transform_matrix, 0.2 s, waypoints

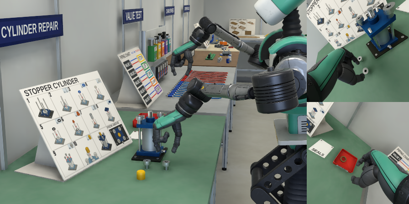R 444 -291 231, 0 0 -100, 100 -1 0, 22, tips 15 22 124, 15 73 126, 7 44 74, -10 40 66, -21 39 59. L 413 226 71, 1 -1 -100, -100 3 -1, 19, tips 15 -23 125, 15 -71 126, 6 -43 74, -10 -41 66, -22 -39 60. Base. Camera 178 1563 525, 20 -96 -22, -98 -20 0
right matrix: 0.011 1.000 -0.003 0.444 1.000 -0.011 0.003 -0.291 0.003 -0.003 -1.000 0.231; gripper: 0.022; thumb: 0.015 0.022 0.124; index: 0.015 0.073 0.126; middle: 0.007 0.044 0.074; ring: -0.010 0.040 0.066; little: -0.021 0.039 0.059
left matrix: -0.031 -0.999 0.005 0.413 -0.999 0.031 -0.010 0.226 0.010 -0.006 -1.000 0.071; gripper: 0.019; thumb: 0.015 -0.023 0.125; index: 0.015 -0.071 0.126; middle: 0.006 -0.043 0.074; ring: -0.010 -0.041 0.066; little: -0.022 -0.039 0.060
base: 0.000 0.000 0.000

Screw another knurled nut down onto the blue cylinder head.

right thumb: 0.015 0.021 0.124; index: 0.015 0.072 0.126; middle: 0.006 0.044 0.074; ring: -0.010 0.041 0.065; little: -0.021 0.040 0.058
left matrix: -0.005 -1.000 0.003 0.413 -1.000 0.005 -0.002 0.228 0.001 -0.003 -1.000 0.065; gripper: 0.020; little: -0.021 -0.039 0.059
